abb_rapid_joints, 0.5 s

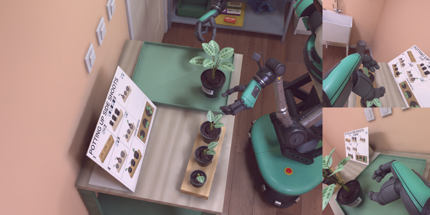R joints 63 81 -56 110 -61 33 -152, 527 -205 177, 1 83 -56, 100 1 3, 31, tips 15 23 125, 24 69 125, 6 70 126, -10 40 66, -21 39 59. L joints 50 14 -16 127 -17 -114 94, 548 227 291, 79 -21 -57, -25 -97 1, 49, tips 15 -15 124, 24 -79 125, 6 -79 125, -10 -40 65, -22 -39 59. Torso joints 235. Base. Camera 849 1100 1561, -4 -57 -82, -99 12 -3
T_ROB_R: MoveAbsJ [63.0,80.5,-55.9,110.4,-61.3,32.6,-151.6], vmax, fine, tool0;
T_ROB_R: g_MoveTo 31.2;
T_ROB_R: Set_thumb [15.0,23.4,124.9];
T_ROB_R: Set_index [23.8,69.2,125.4];
T_ROB_R: Set_middle [6.2,69.8,125.6];
T_ROB_R: Set_ring [-9.6,40.4,65.5];
T_ROB_R: Set_little [-21.4,39.0,59.3];
T_ROB_L: MoveAbsJ [49.7,13.9,-15.7,127.4,-16.7,-113.7,94.3], vmax, fine, tool0;
T_ROB_L: g_MoveTo 48.6;
T_ROB_L: Set_thumb [14.6,-15.1,123.9];
T_ROB_L: Set_index [23.6,-78.8,125.3];
T_ROB_L: Set_middle [6.0,-78.7,125.4];
T_ROB_L: Set_ring [-9.7,-40.5,65.5];
T_ROB_L: Set_little [-21.6,-38.6,59.0];
Set_torso [234.5];
Set_base [0.0,0.0,0.0];

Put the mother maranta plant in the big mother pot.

T_ROB_R: MoveAbsJ [63.0,80.5,-55.9,110.4,-61.4,32.7,-151.5], vmax, fine, tool0;
T_ROB_R: g_MoveTo 31.3;
T_ROB_R: Set_thumb [15.1,23.2,124.8];
T_ROB_R: Set_index [23.8,69.3,125.4];
T_ROB_R: Set_ring [-9.7,40.4,65.7];
T_ROB_R: Set_little [-21.1,39.3,58.7];
T_ROB_L: MoveAbsJ [50.0,14.0,-15.4,127.3,-16.6,-113.9,94.0], vmax, fine, tool0;
T_ROB_L: g_MoveTo 48.8;
T_ROB_L: Set_thumb [14.6,-14.9,123.9];
T_ROB_L: Set_index [23.5,-78.9,125.3];
T_ROB_L: Set_middle [5.9,-78.8,125.3];
T_ROB_L: Set_ring [-9.7,-40.4,64.9];
T_ROB_L: Set_little [-21.4,-38.6,59.0];
